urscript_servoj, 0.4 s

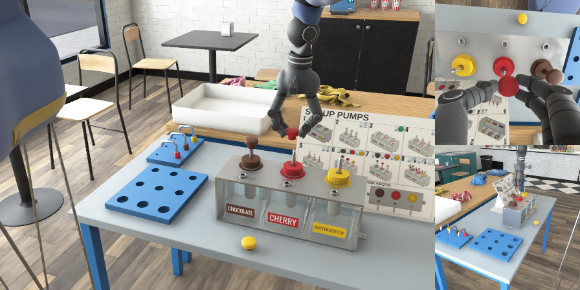R joints 76 84 -92 114 -74 -7 37, 533 -597 281, 1 3 -100, 15 99 3, 27, tips 0 -26 175, 15 23 177, -15 24 178. Torso joints 933. Base. Camera -485 -648 727, 87 23 -44, 24 -97 -2
servoj([1.3193, 1.4689, -1.6081, 1.9921, -1.2935, -0.1275, 0.6494])
rq_move(210)
set_thumb([0.000, -0.026, 0.175])
set_index([0.015, 0.023, 0.177])
set_middle([-0.015, 0.024, 0.178])
set_torso([0.933])
set_base([0.000, 0.000, 0.0000])

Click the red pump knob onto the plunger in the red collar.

servoj([1.2889, 1.4806, -1.6208, 1.9815, -1.2498, -0.1411, 0.6160])
rq_move(234)
set_thumb([0.000, 0.005, 0.162])
set_index([0.015, -0.002, 0.167])
set_middle([-0.015, -0.001, 0.167])
set_base([0.000, 0.000, -0.0003])
